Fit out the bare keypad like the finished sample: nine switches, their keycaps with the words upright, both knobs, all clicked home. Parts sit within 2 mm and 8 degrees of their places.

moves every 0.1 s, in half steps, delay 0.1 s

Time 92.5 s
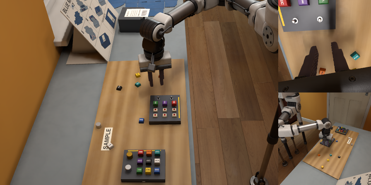C542 R496706487501600500401500488027e567648544

R436516598502478501500e493508497
R438524592502478501500
R451530574502482501500
R468534549502486501500
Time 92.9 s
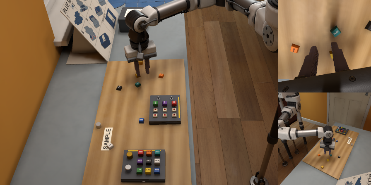C542 R483709507500600500404500473027e566649544

R483524521
hold
hold
hold
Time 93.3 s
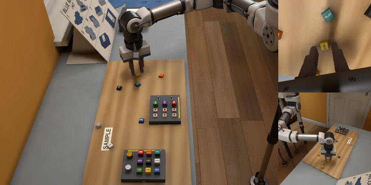C542 R479713513500600500406500467027e564651543

hold
R500512500
R500524500
R500524500
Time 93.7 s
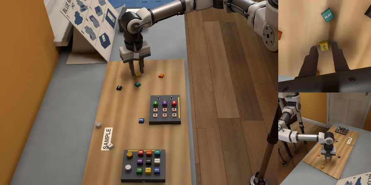C542 R479715513500600500406500467027e564651543

R500514500
hold
hold
R500500500500500500473
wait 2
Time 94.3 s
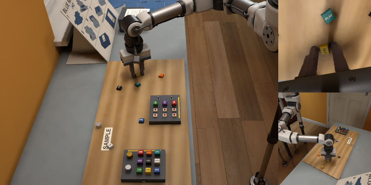C542 R479717513500600500406500467027e564652543

hold
hold
hold
R500498500
R500488500
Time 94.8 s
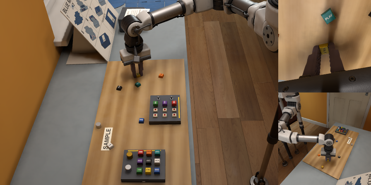C542 R479717513500600500406500467017e564652543

R502476496
R507462477500506500500
R514456451500512500500
R522462422500518500500
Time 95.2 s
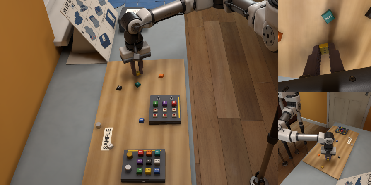C542 R479713512500600500405500468017e564650543

R527472402498520499500
R532482391498522499500
R533486389498522499500e468506487
R533492389500522500500e463510485
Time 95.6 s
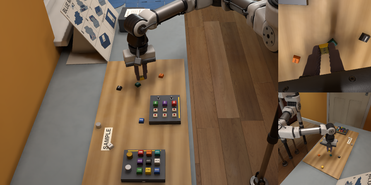C542 R485707494500600500402500481017e561648543

R531496388498522499500
R531500388500524500500
R531502393498522499500
R527508411500518500500
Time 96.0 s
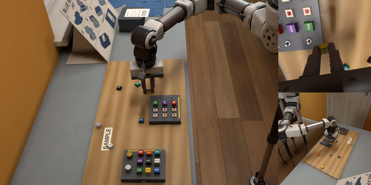C542 R491706472500600500400500497017e553649539

R519510436498514499500
R510508465
hold
hold
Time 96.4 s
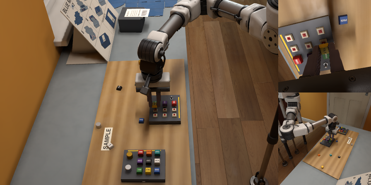C542 R495707458500600500400500507017e545650534

hold
R500508500
R502516501
R502520501
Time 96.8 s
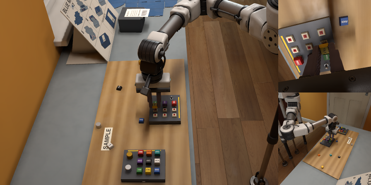C542 R495708458500600500400500507017e545651534

R500518500
R498518499
R500518500e501514498
Re503516499
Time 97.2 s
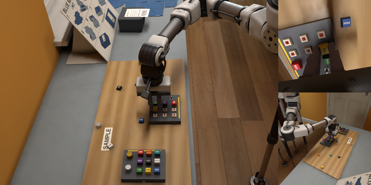C542 R496711458500600500400500507017e545652534

hold
R500506500
R500498500
R500496500
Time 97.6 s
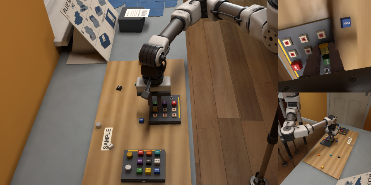C542 R496711458500600500400500507017e545654534

hold
hold
R500498500500500500510
R500500500500500500506
hold
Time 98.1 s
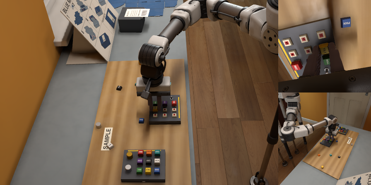C542 R496711458500600500400500507017e545653534

hold
hold
R500498500
R500486500
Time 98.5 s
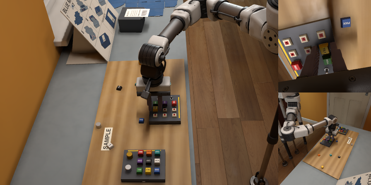C542 R496711458500600500400500507023e545653534

R496472505500502500504
R476470526500506500500
R453478553500512500500
R430490577500516500500
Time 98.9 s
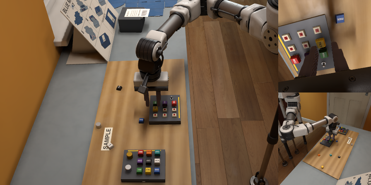C542 R493707461500600500400500509027e546651534

R420498588500518500500
R416504593500520500500
R415508595502520501500
R416516593502520501500
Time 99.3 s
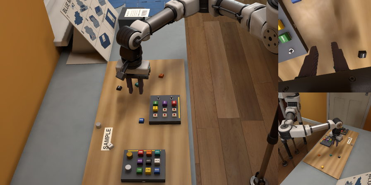C542 R477706478500600499402500522027e547649536

R418524587502518501500
R436534569502516501500
R458536546502512501500
R481526522
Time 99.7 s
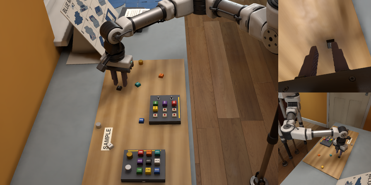C542 R462711494501600500406501534027e544650534

Re499514497
hold
hold
hold
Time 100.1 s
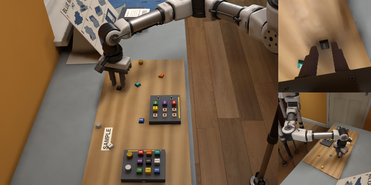C542 R461713495500600500406500535027e543652533

R500514500500502500500
R500524500
R500524500
R498512499
R500504500
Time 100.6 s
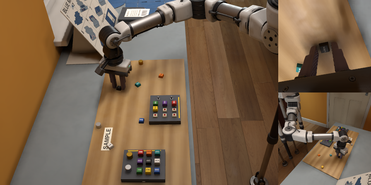C542 R461717495500600500407500536027e543654533

R500502500500500500473
hold
hold
hold
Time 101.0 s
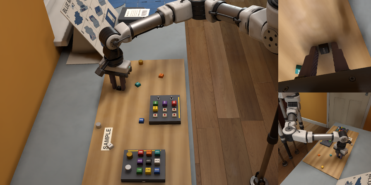C542 R460717495500600500407500536027e543654533

hold
hold
R500500500
R500490500
R501478498500506500500
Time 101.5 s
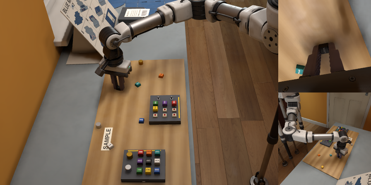C542 R461717495500600500407500536017e543654533

R511464490500532500500
R525460476500564500500
R542466463500592500500
R554474452500606500500
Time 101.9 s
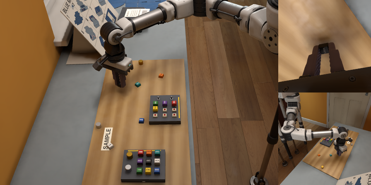C542 R464710492500600500421500561017e544652534

R559482446500612500500
R560484444498614499500e518516509
R560490444498614499500e513522504
R562492445498614499500
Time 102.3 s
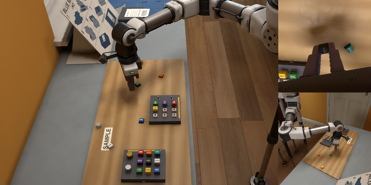C542 R476706482499600500485500599017e548652536

R562494443501614498500
R562496443499614497500
R561500443498614499500
R560500444500614500500e499494502
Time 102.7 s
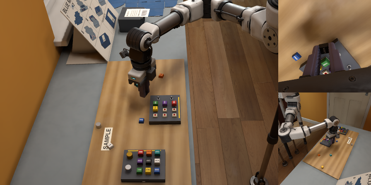C542 R488706471500600500559500581017e550656536

R562502445501614498500e494488499
R561504447499610497500
R550508455498592499500
R535510468500570500500
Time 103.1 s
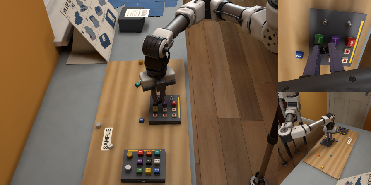C542 R500706460500600500598500517017e550656536

R518506482500540500500
hold
hold
hold
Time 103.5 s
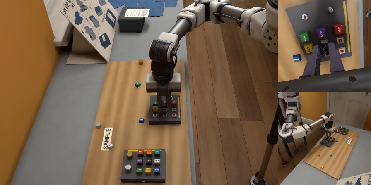C542 R504707457500600500600500493017e549659535

R502508501
R502516501
R500520500
R498518499
R500518500
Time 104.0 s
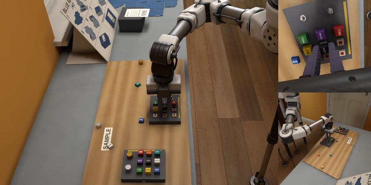C542 R504710457500600500600500493017e550660535

R500518500
R500516500
R500514500
R500506500
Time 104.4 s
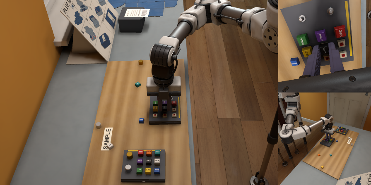C542 R504711457499600500600501493017e550660535

R500498500
R500496500
hold
hold
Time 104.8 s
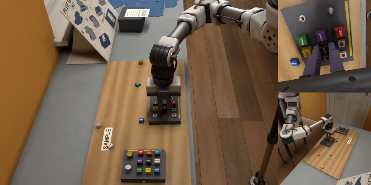C542 R504711457500600500600500493017e550660535

R500498500500500500510
R500500500500500500506
hold
hold
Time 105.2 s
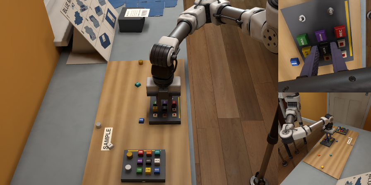C542 R504711457500600500600500493027e550660535

hold
R500498500
R500486500
R499474506500500500504
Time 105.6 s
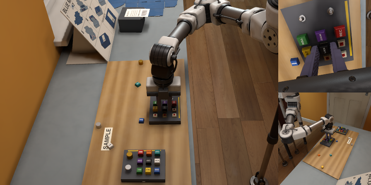C542 R504711457500600500600500493023e550660535

R500472538500506500500
R498478574500512500500
R499490608500518500500e586500539
R499496623500520500500
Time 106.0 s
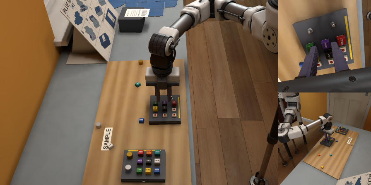C542 R503706466500600500599500488027e555657538

R498504630500522500500
R498508630500522500500
R498518630501522498500
R498524625501522498500
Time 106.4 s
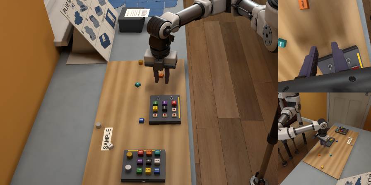C542 R503707492500600500596500473027e574658545

R498532597502518501500
R500534564502514501500
R501524529
R499510511
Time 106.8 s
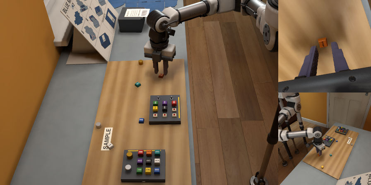C542 R503713509500600500593500462027e585659547

hold
hold
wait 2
R500512500
R500524500
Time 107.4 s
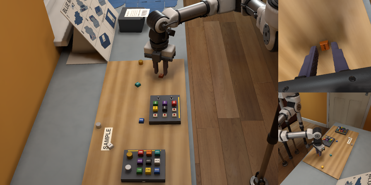C542 R502713510500600500593500462027e586659547

R500524500
R498512499
hold
R501502498500498500473
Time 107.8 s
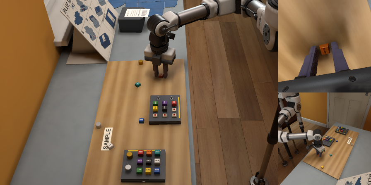C542 R502717510500600500593500462027e586661546

hold
R500500500500500500500
hold
hold
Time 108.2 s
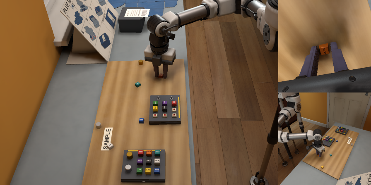C542 R502717510500600500593500463018e586661546

hold
R500500500
R500490500
R501478498500494500500e502498501
R503468490500468500500
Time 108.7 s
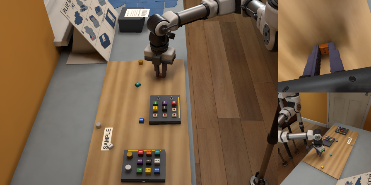C542 R502716510500600500593500463017e586660546

R503466479500438500500
R506470465500414500500
R508474451500400500500
R510480443500394500500
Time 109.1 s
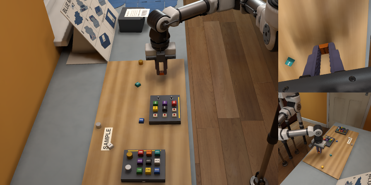C542 R503710505500600500600500507017e584656547

R509484440498392499500e472488498
R509490440498392499500
R510492438500392500500
R511492439500392500500
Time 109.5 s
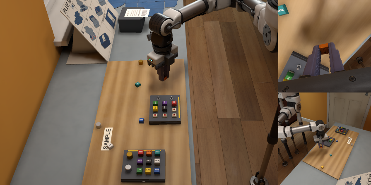C542 R505707493500600500569500573017e579653547

R511494439500392500500
R511496441498392499500
R511496439497392501500e461496488
R510498438500392500500e457500488
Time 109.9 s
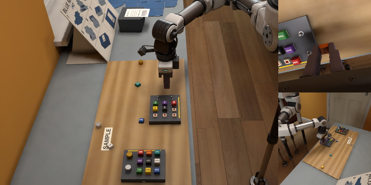C542 R508706481500600500501500600017e572649546

R510498438500392500500
R511500441500392500500
R511502441497392501500
R511504441499392502500
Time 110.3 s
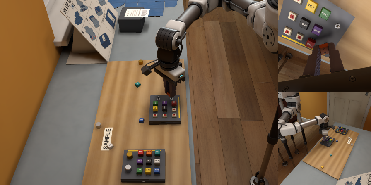C542 R510706469500600500432500574017e563648543

R511504441500396500500e449496478
R508506451500414500500e457502479
R506508465498436499500e470506484
R502506481498464499500
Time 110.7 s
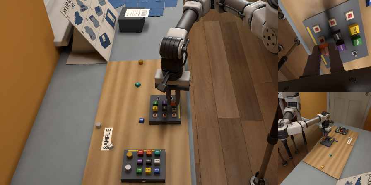C542 R512707458500600500401500517017e554647539

hold
R500500500
hold
hold
R500508500
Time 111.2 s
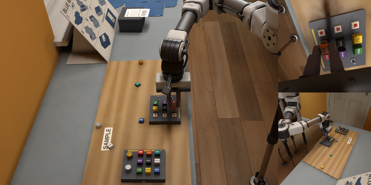C542 R512707457500600500400500507017e552648538

R501516503
R501520503
R500518500
R500518500
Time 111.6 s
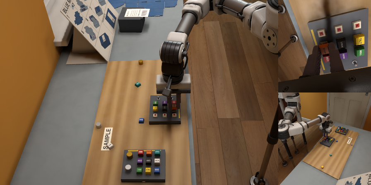C542 R512710457500600500400500507017e552649539

R500518500502500501500
hold
hold
R499506502
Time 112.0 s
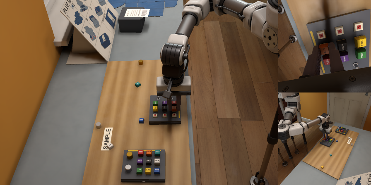C542 R512711457500600500400500507017e552649538

R499498502
R499496502
hold
hold
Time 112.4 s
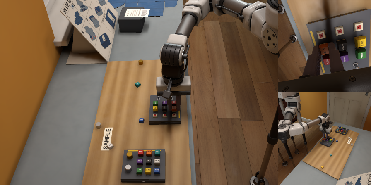C542 R512711457500600500400500507017e552649538

R499498502500500500510
R499500502500500500506
hold
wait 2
R500498500
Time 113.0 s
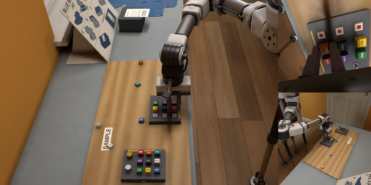C542 R512711457500600500400500507023e552649538

R500486500
R496472498500506500504
R480470495500532500500
R460478490500564500500
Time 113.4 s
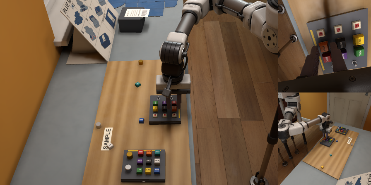C542 R512709457500600500400500508023e552648538

R442490488500590500500e462508477
R430496484500604500500e456514472
R426502483500610500500e453512469
R425508484500612500500e456512468
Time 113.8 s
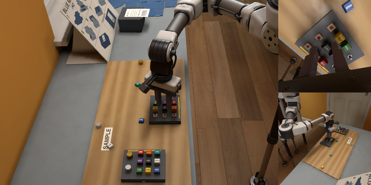C542 R501706454500600500419500559027e545648534

R427514485502612501500e456514466
R432520485502608501500e459518465
R448524488500590500500e471520473
R468526493499568502500e487522485
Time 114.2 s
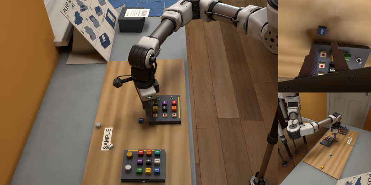C542 R487708451500600500482500598027e536651527

R486518498499538502500
hold
hold
hold
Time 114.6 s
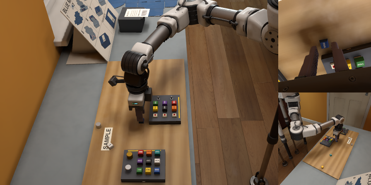C542 R483712450500600500514500599027e534654525

R500520500
R500538500
R500536500
R500518500
